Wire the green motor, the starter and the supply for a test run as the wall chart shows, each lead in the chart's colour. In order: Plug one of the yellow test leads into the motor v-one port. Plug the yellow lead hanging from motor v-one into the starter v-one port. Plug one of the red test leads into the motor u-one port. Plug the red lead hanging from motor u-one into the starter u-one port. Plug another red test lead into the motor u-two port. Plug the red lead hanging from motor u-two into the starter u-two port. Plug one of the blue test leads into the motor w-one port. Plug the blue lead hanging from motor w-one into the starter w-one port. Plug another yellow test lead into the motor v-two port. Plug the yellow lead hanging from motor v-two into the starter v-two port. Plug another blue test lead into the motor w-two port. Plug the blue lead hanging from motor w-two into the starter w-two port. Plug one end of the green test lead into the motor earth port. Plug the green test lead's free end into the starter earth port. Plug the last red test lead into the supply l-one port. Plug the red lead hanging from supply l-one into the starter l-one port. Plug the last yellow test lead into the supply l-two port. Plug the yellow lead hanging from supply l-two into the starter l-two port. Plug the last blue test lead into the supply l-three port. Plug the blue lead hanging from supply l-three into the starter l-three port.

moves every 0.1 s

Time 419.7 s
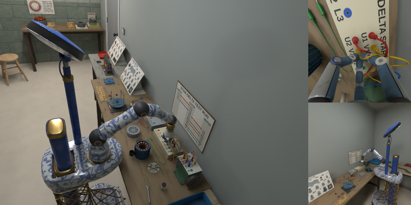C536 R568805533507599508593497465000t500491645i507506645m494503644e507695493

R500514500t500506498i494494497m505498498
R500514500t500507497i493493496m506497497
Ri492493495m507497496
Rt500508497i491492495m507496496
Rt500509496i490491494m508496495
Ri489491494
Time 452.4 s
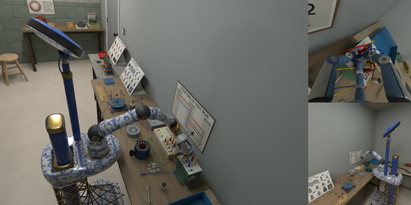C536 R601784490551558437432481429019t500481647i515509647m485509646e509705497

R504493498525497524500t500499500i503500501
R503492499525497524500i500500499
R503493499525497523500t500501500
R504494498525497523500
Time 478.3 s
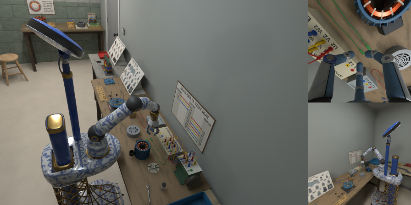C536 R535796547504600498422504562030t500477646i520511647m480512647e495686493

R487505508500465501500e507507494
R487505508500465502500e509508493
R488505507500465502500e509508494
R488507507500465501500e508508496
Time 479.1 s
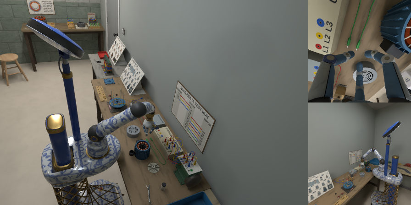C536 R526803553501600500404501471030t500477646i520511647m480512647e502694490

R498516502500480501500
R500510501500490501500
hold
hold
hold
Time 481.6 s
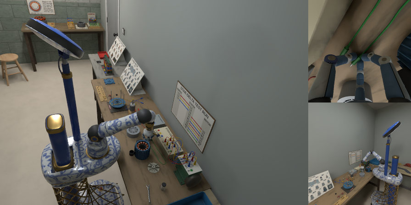C536 R528827552502600501416502446011t500484643i510508643m491507643e512709494

Rt500495503
Ri508502504
Ri508503504
hold
Rt500497503i506502503m494502503
R500512499t500503501i499498500m501498500
R501512500t500509498i491493495m509493495
R501512500t500513494i485489490m514490490
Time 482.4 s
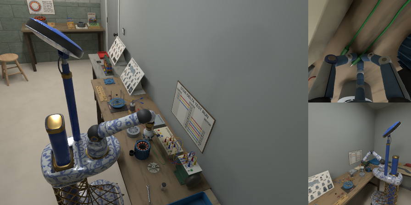C536 R528827552502600501416502446009t500486642i509508642m492507642e512709494

Rt500512496i487490492m512490492
R499510499t500509498i490491494m509491494
hold
Rt500508498i492492495m508492495
Rt500506499i494493496m506493496
R498509499t500507498i492492495m508492495
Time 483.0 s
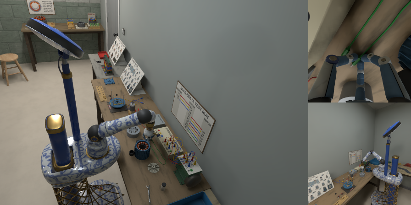C536 R529827552502600501416502446007t500487642i508508642m493508642e512709494

R498503499t500515493i483486487m517487487
R498496499t500519490i478484482m522484482
R499489499t500521488i478484481m521485482
R500483499t500520489i480486485m518486485
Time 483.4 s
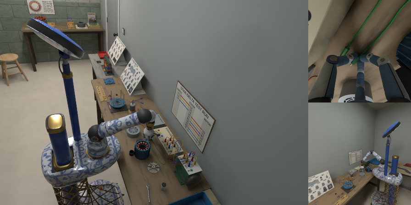C536 R528826552501600500416501446004t500486644i506506641m495506641e512708493

R500478499t500515493i486490491m512490491
R500477500e495489492
R500485500t500516492i485489489m513489490e497494494
Rm514489490e499498499
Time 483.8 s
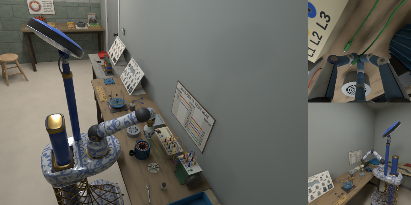C536 R528817552500600501416501446005t500486645i506506642m495506642e509704490

R500500500t500517491
Rm514488489
R500498500
R500488499500503499500i485489489m513489489
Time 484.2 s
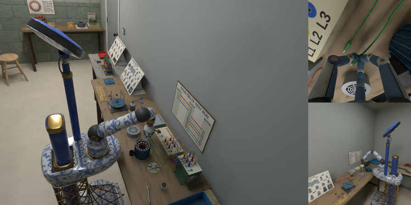C536 R528817552500600500416500446005t500486645i506506643m495506642e509703490

R500477498500509499500t500516492m513489490
R498472497500519498500i486489490
R496473496500528497500t500517491i484488489m514488489
R496475495500533496500t500519489i482487486m517487486e478474502
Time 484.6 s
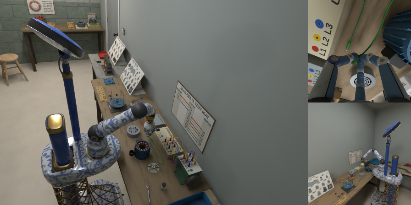C536 R528806551504600500405503469005t500486645i506506643m495506642e503694490

R496478494500535496500t500522487i479485483m519485484e478476503
R497480494501535496500t500523486i478485481m521485482e477478505
R497481495501534495500e476479506
R497481494502534495500i478485482
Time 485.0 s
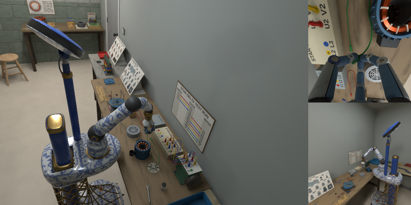C536 R526797548510599498402510519004t500487645i506506643m495506643e493684491

R496482494503534495500
R496482494503534495500
R496482495503534495500
R497482495504534495500
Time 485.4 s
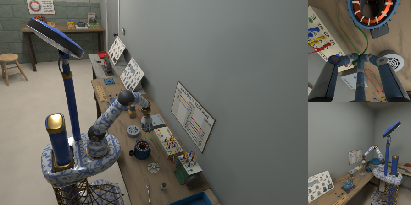C536 R525790546516599497421515559004t500487645i506506643m495507643e481676494

R497482494505534494500
R497482494506533494500
R497482494506533494500
R497482495507533494500
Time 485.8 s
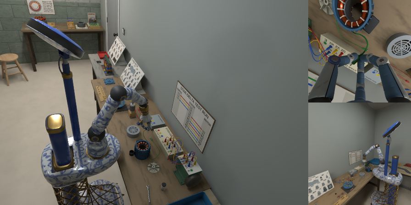C536 R524781544523597495465513593004t500487645i506506643m495506643e470671495

R497481495508533494500
R497480495510533494500
R497479495511532493500
R498478495512531493500
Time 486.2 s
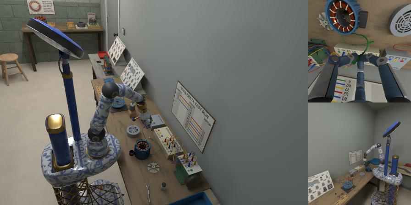C536 R523774542529596496507502600004t500487645i506506643m495506643e458667495

R498478495513531494500
R498477496514531494500
R498476497515530493500
R499475497517529494500
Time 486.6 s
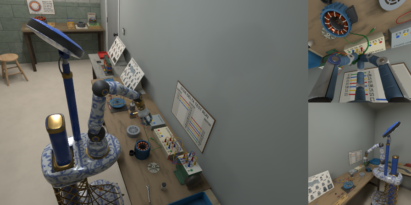C536 R522763540539592500553478582004t500487645i506506643m495506643e445664493

R499475497519528494500
R500473497521526494500
R500472497522525495500
R500472497524525496500
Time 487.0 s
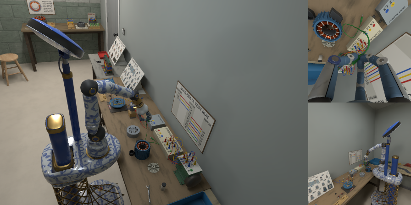C536 R522751539548587510576453545004t500487645i506506643m495506643e429664491

R501472498524525496500
R500472498525524497500
R500471498525523498500
R500469497526522499500
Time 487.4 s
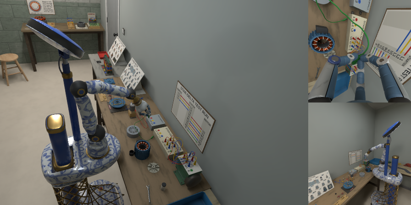C536 R522739539557579522581442497004t500487645i506506643m495506643e416667489

R500467497527521500500
R500461497528521502500e475508497
R500456497526520503500
R500451497522516504500
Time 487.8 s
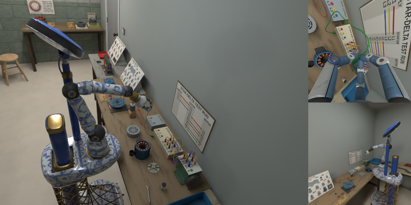C536 R522725538564570532576452456004t500487645i506506643m495506643e406670488

R500448497518512504500
R500446495514509505500
R500447493510507505500
R500447489508506505500
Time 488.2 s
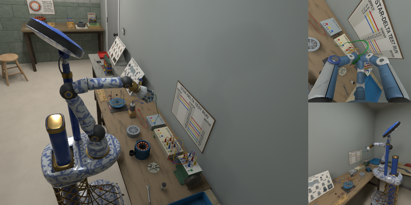C536 R522700536565566538568472433004t500487645i506506643m495506643e404671488

R501447486507506505500
R501447482507506506500
R501448479507508507500
R501453475505511508500
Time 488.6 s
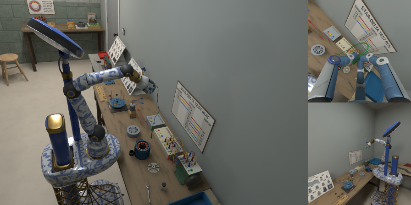C536 R521678528563568539563485424004t500487645i506506643m495506643e409669490

R500460471502513509500
R499470469499515510500
R498478465497516510500
R496483462496517509500
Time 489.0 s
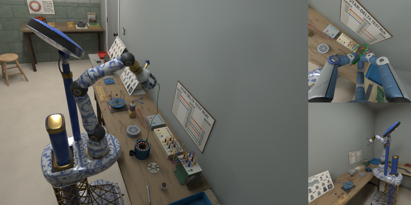C536 R520664515559576526548493412004t500487645i506506643m495506643e418666491

R494486460496518509500
R491491458496519509500
R490497457496519509500
R488506458497518510500
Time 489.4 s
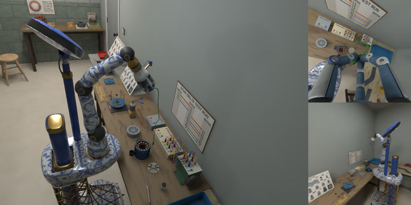C536 R516660497554584508524494403004t500487645i506506643m495506643e424665492

R487515459499518512500
R486523461500517512500
R486527464500516512500
R485529468500515512500
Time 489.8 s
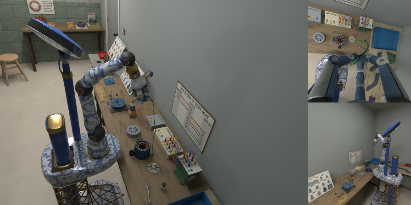C536 R509669481540591497501496400004t500487645i506506643m495506643e423665493

R485528472500515512500
R486523477500513509500
R487519481500509507500
R487521484499505504500
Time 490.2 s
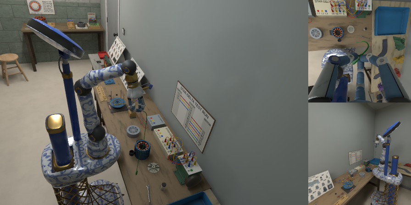C536 R504678471528596492484497401004t500487645i506506643m495506643e421666494

R489525487
R491520490
R494513493500500500500
R497509495
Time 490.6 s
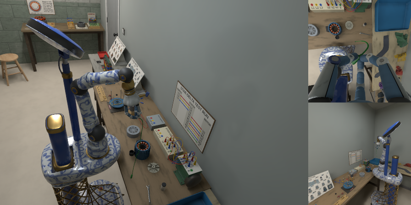C536 R499687466525596491482495402004t500487645i506506643m495506643e416667496

R498509497t500517491i484488488m515488488
R499509499t500516492i486489490m513489490
R500508500
R500508500
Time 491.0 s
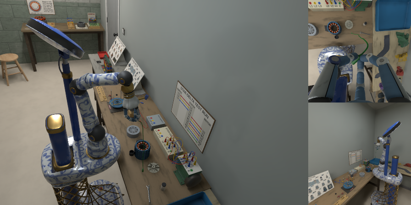C536 R499691465525596491482496402004t500486646i506506643m495506643e414668496

R500509500
R500511500
R500514500
R503520501500500502500
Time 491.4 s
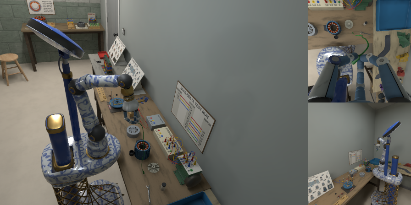C536 R499696465525596491482496402004t500486646i506506643m495506643e412668497

R506527502501500503500
R513535502501499503500
R520541502502497502500t500519489i483488487m516487487
R530539500504494499500t500521487i481486484m519486484
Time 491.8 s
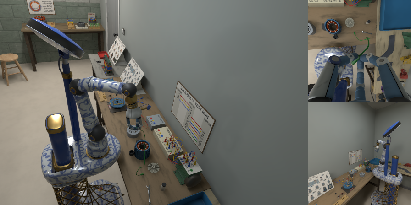C536 R504710466521597493483496401004t500487646i506506643m495506643e415667496

R537533497506490495500t500523486i478485482m521485482
R542527495506487491500
R541522494505487489500t500523486i479485482
R526513496503492492500
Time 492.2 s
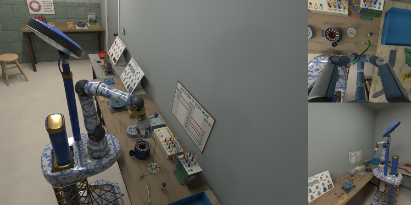C536 R521723464530595505499505400004t500487645i505506643m495506643e425665490

R510504498
hold
Rt500518490i485488488m515488488
R501500500500500499500t500516491i487489490m513489490
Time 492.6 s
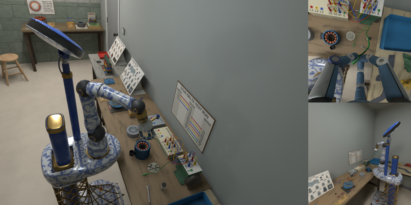C536 R523724464533594506502506400004t500487646i506506643m495506643e426665490

R500500500
R506503499501498498500
R524512497503492493500
R540520495505488489500
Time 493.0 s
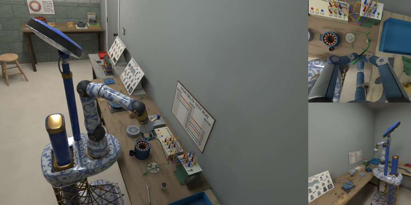C536 R525725464536593508505507400004t500487646i506506643m494506643e428664488

R546523493505487487500t500518489i484487487m516487487
R545523493504487486500t500521487i481486484m519486484
R545523493503487485500t500523486i479485482m521485482
R546523493503488484500
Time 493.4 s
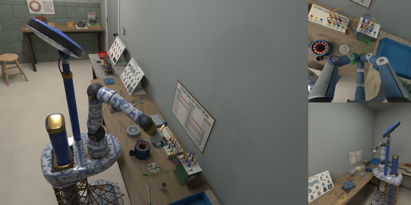C536 R547735461550583523528510405004t500487645i506506643m495506643e445664483

R546523493503489483500
R546523493502489483500
R546523493502489483500e543514478
R546523493501490482500
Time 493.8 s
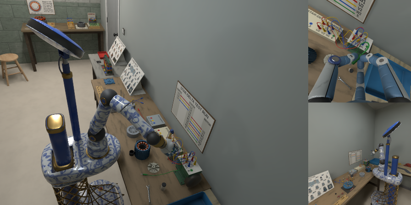C536 R564744459561572534543506410004t500487645i505506643m495506643e463669476

R546523493501491482500
R546523494501491481500
R546525495502492480500
R545526497503494479500
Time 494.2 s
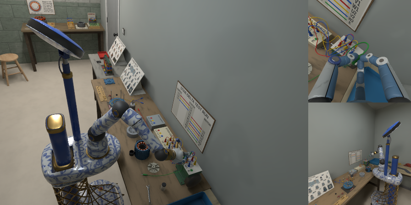C536 R586754457572552546557493418004t500487645i505506643m495506643e481679465

R543529503505496476500
R537533507507498476500
R526541508508501480500
R515542506507502485500
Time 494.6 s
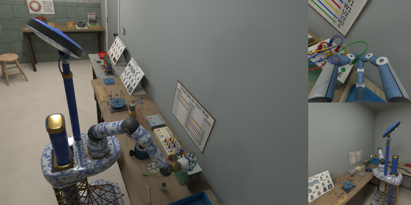C536 R601768459582525552556483419004t500487645i505506643m495506643e495697453

R507536504
R502525501
R500512500t500519489i484487487m517487486
R499503500t500516491i487489490m513489490
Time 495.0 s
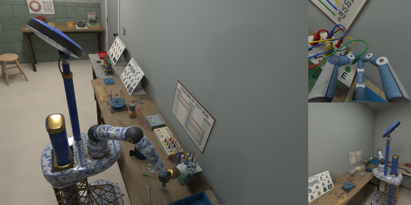C536 R603779460584517551554481418004t500487645i506506643m495506643e500707449

hold
hold
R497503498500500498500
R494506495499499496500
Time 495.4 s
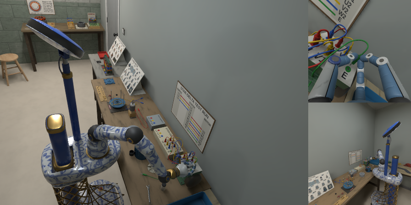C536 R603779459584516551554481418004t500487646i506506643m494506643e500707448

R495506496
R498505499
hold
hold
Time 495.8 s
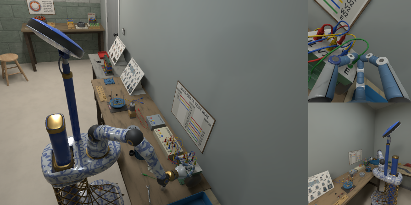C536 R601781458584515552554479418004t500487646i506506643m494506643e501709447

hold
hold
R502501500500500499500
R503502499
R503503499
